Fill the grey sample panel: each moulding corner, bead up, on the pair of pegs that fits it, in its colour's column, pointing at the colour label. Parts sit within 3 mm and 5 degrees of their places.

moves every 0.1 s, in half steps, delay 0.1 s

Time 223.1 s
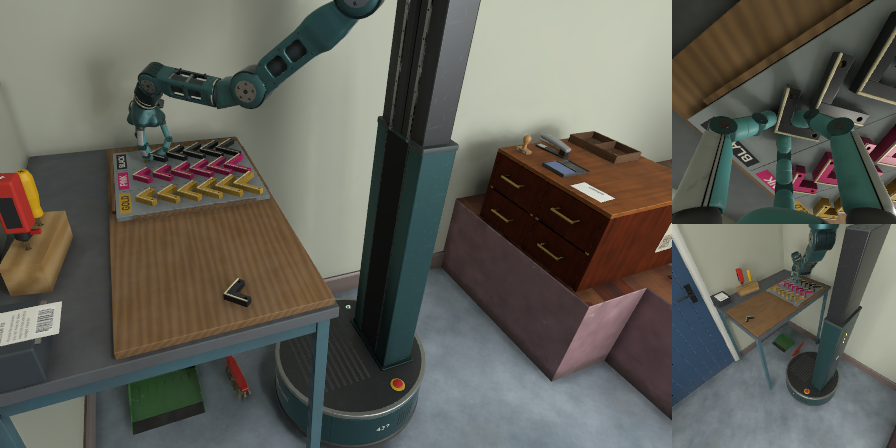C533 R375642553500600500580500441024t500479652i517510652m482510652e453582529

R500472500i504503501
R507474488i500500501
R518482469i498499500
R534494443
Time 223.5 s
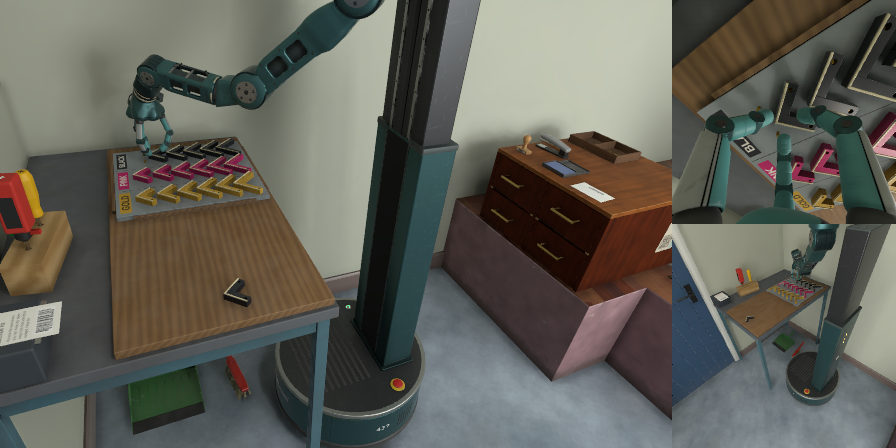C533 R376637552500600500580500441032t500476652i523513653m480512652e456584527

R550498415
R563500394
R568500388
R567500385
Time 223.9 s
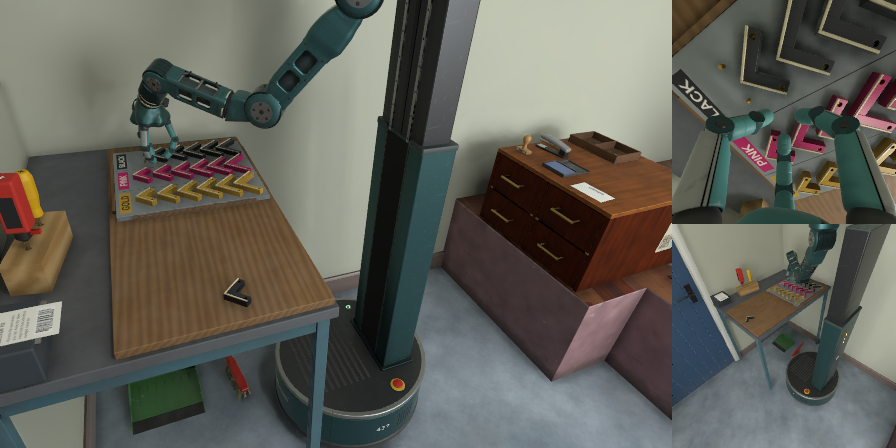C533 R387636533499600501580501441031t500476652i521512653m480512652e468595517

R566502387
R567502385
R567502385
R567500385
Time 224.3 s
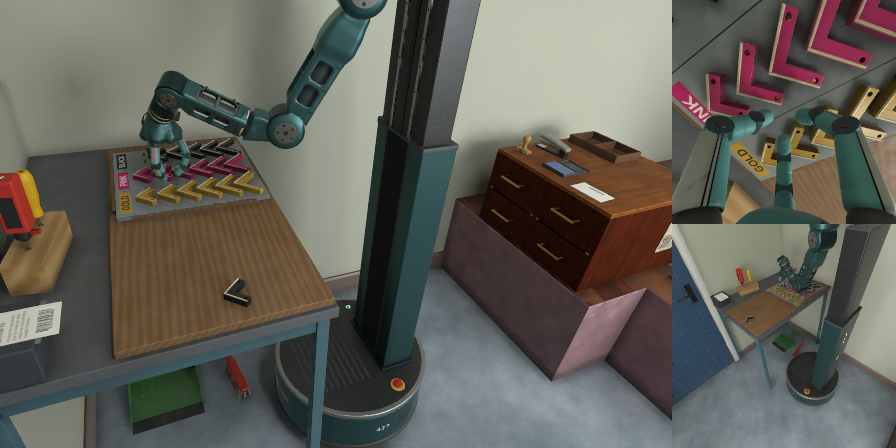C533 R402636508499600501580501441031t500476652i521512653m480512652e479601508

R567500385
R567500385
R565500384
R567502385
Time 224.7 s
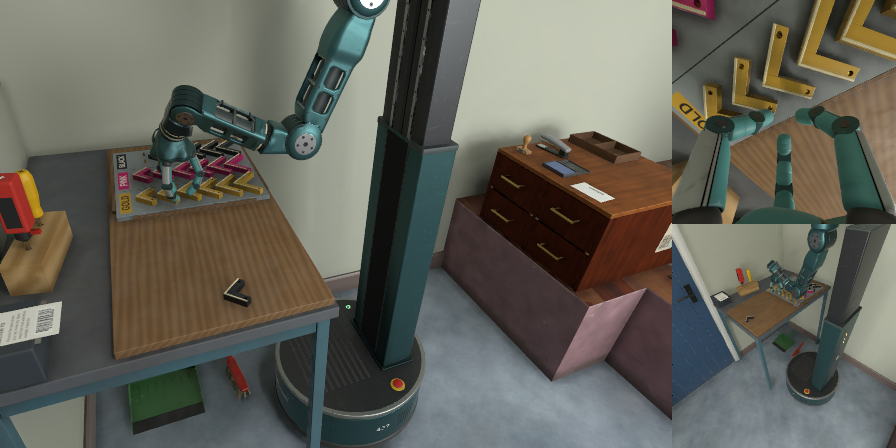C533 R416636484499600501580501441031t500476652i521512653m480512652e487602500

R567502385
R567500385498500499500
R567500385
R566500387
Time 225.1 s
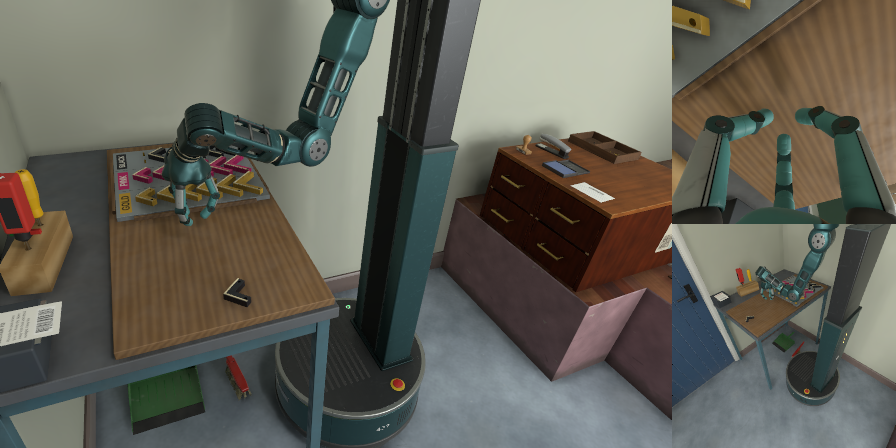C533 R431637460499600501580501440031t500476652i521512653m480512652e490601490

R566500387498498499500
R566500387
R565500389
R561498394
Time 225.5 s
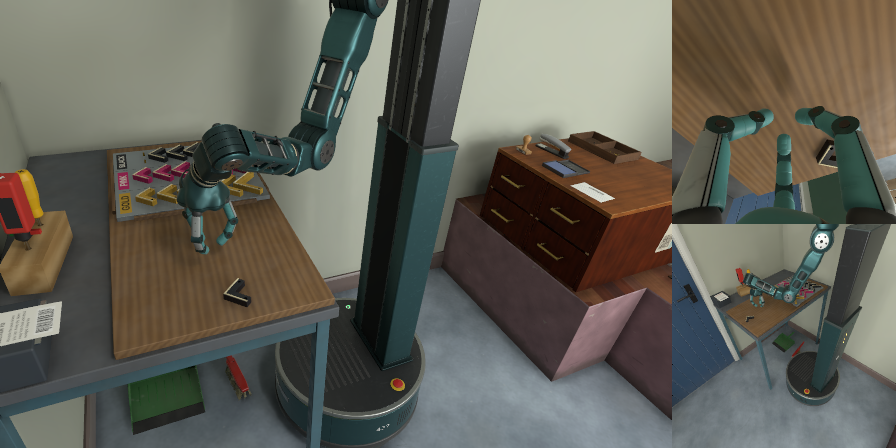C533 R445637435499600500581501441031t500476652i521512653m480512652e493597477

R557498405499502497500
R544500423
R532504446
R521508468
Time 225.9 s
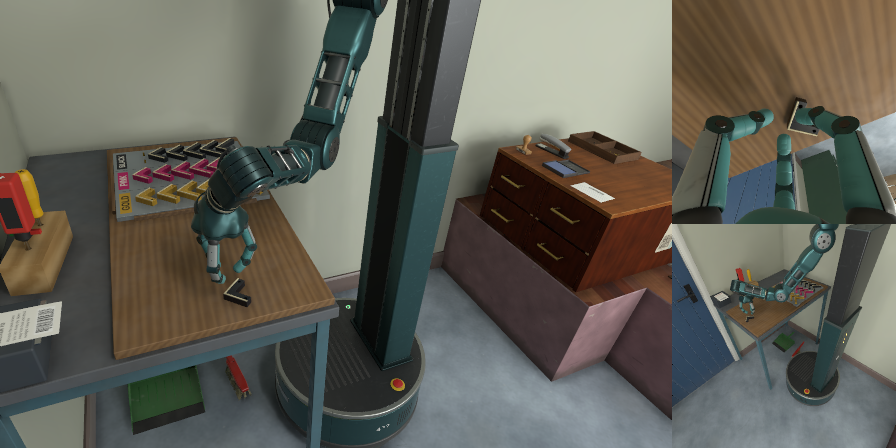C533 R456637416500600500580500440031t500476652i521512653m480512652e495590465

R509512484
R502512496
R500510500
R500508500
